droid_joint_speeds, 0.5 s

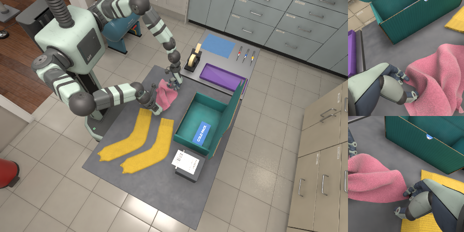R joints 103 28 65 94 54 0 -2, 518 -82 21, -33 39 -86, 89 -19 -43, 19, tips 13 17 104, 13 61 105, 5 36 63, -9 34 55. L joints 122 -4 1 86 -15 -20 23, 552 93 19, -39 -32 -86, -91 -2 42, 19, tips 13 -16 105, 13 -59 105, 5 -36 62, -8 -33 56. Torso joints 714. Base. Camera 748 -533 929, -11 43 -89, 94 35 5

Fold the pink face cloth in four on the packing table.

[-0.02, -0.09, 0.02, -0.08, 0.06, 0.06, 0.28, 0.74, 0.000, 0.000, 0.000, -0.001, 0.002, 0.001, 0.000, 0.000, 0.000, 0.000, 0.000, 0.000, 0.00, 0.16, -0.03, 0.05, -0.03, 0.09, 0.03, 0.72, 0.000, 0.000, 0.000, 0.001, -0.007, 0.001, 0.000, 0.000, 0.000, 0.000, 0.000, 0.000, 0.000, 0.000, 0.000, 0.000]
